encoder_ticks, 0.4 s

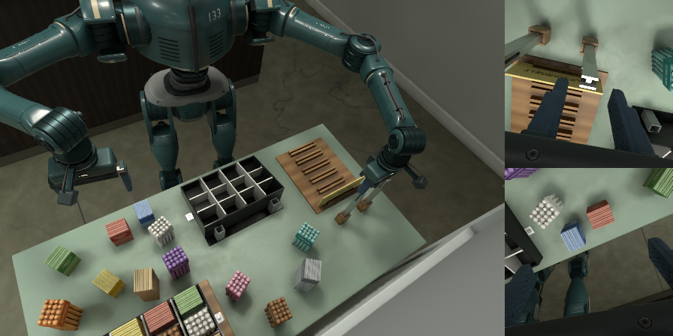R joints 96 56 -82 98 -85 102 -137, 467 -288 325, 0 0 -100, 0 -100 0, 110. L joints 91 44 -93 56 92 -89 25, 586 383 235, 0 0 -100, 21 -98 0, 40. Torso joints 488. Base. Camera 865 -137 957, -49 26 -83, 32 94 10
3144,2681,1111,3163,1086,3211,491,110,3087,2544,992,2687,3092,1037,2330,40,488,0,0,2048

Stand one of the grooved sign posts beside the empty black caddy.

3144,2682,1111,3163,1086,3210,491,110,3048,2541,994,2684,3082,1073,2336,40,488,0,0,2048
